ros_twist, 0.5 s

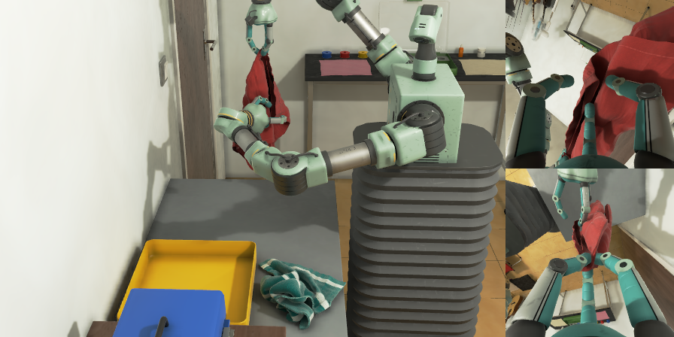R 498 -141 1309, 0 0 -100, 66 -75 0, 4, tips 0 -4 146, 6 9 147, -14 4 146. L 468 -92 1114, -44 -86 -26, 54 -3 -84, 55, tips 0 35 146, 31 -18 147, -31 -18 147. Base. Camera 326 1822 1891, 10 -89 -45, -100 -9 -2

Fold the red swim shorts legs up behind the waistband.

right_twist: {linear: {x: 0.000, y: 0.000, z: 0.000}, angular: {x: 0.00, y: 0.00, z: 0.00}}
right_gripper: {position: 0.036}
right_thumb: {thumb_x: 0.000, thumb_y: 0.000, thumb_z: 0.000}
right_index: {index_x: 0.000, index_y: 0.000, index_z: 0.000}
right_middle: {middle_x: 0.000, middle_y: 0.000, middle_z: 0.000}
left_twist: {linear: {x: 0.000, y: 0.000, z: 0.000}, angular: {x: 0.00, y: 0.00, z: 0.00}}
left_gripper: {position: 0.037}
left_thumb: {thumb_x: 0.000, thumb_y: -0.013, thumb_z: 0.000}
left_index: {index_x: -0.012, index_y: 0.007, index_z: 0.000}
left_middle: {middle_x: 0.011, middle_y: 0.006, middle_z: 0.000}
cmd_vel: {linear: {x: 0.000, y: 0.000}, angular: {z: 0.000}}
